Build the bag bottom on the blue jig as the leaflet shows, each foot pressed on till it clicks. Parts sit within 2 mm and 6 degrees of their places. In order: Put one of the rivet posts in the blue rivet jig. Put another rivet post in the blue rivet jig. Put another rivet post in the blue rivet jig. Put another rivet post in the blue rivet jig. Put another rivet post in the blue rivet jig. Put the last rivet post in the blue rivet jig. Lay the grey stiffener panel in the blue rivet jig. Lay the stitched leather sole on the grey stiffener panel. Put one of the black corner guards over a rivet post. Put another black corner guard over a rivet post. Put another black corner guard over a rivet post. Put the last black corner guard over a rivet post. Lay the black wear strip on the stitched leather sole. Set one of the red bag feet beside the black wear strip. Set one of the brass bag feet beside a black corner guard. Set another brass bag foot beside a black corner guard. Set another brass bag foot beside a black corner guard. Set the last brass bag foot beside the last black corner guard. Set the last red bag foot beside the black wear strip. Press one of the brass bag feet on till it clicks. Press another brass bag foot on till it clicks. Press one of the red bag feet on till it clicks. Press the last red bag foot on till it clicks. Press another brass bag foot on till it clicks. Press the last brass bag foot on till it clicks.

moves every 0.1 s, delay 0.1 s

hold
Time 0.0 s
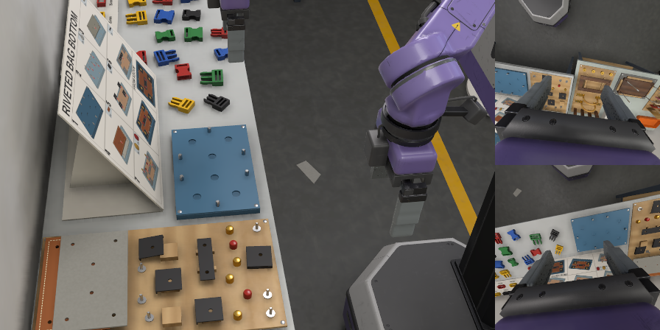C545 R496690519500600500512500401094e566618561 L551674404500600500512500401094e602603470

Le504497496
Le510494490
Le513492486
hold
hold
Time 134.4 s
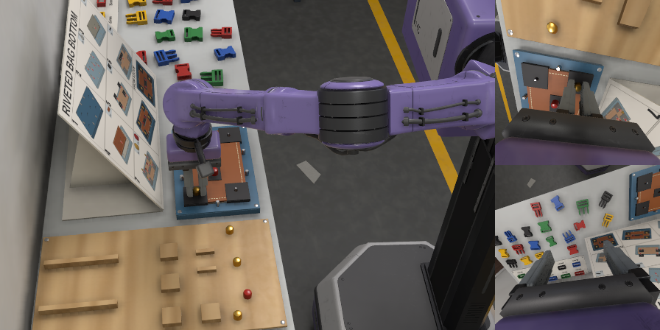C545 R465690576500600500505500400094e546617589 L479743473500600500401500488022e538652426

hold
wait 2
L500493500
L501487498
L504484487
L509487473
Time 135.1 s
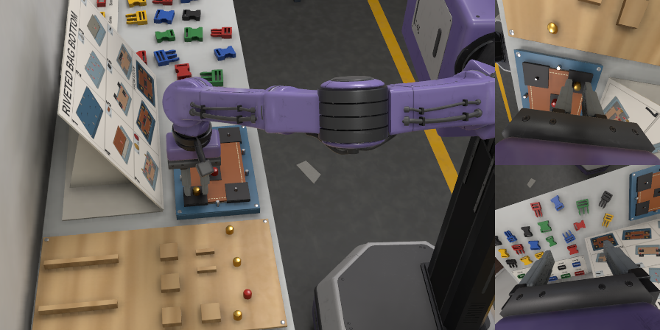C545 R465691576500600500505500400094e546617589 L479742473500600500401500488022e539651426

L514491456
L517495446
L518498441
L518500440
L518500440
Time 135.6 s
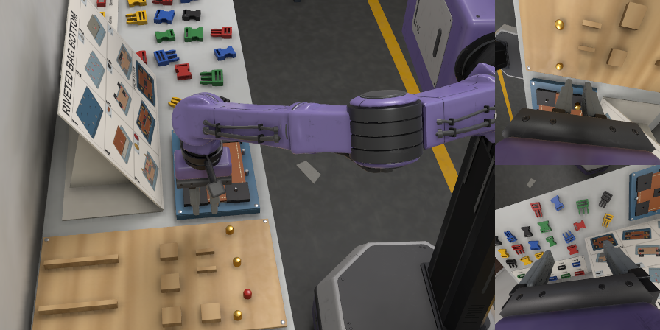C545 R465690576500600500505500400094e546617589 L485738454500600500401500488022e548648411

L519500440
L519500440
L519500441
L517501443
L516503448
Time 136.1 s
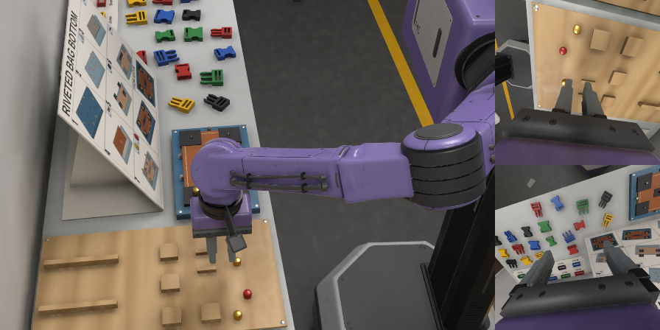C545 R465690576500600500505500400094e546617589 L493738427500600500401500488022e564649396

L513505456
L511508466
L506509478
L503509489
hold
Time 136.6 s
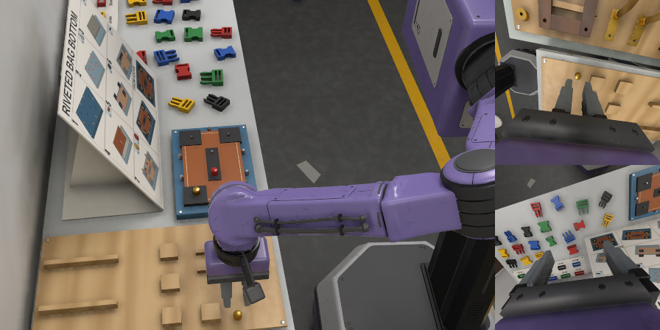C545 R465690576500600500505500400094e546617589 L499740409500600500401500488022e575652390

hold
L500500500
hold
hold
L500511500
L500520501
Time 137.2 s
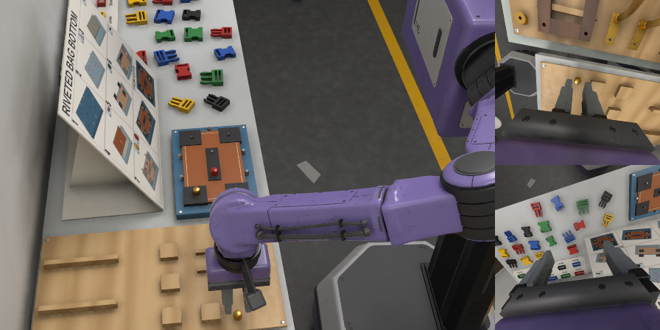C545 R465690576500600500505500400094e546617589 L500742407500600500401500488022e574653390

L500521501
L500514500
L500506500
hold
hold
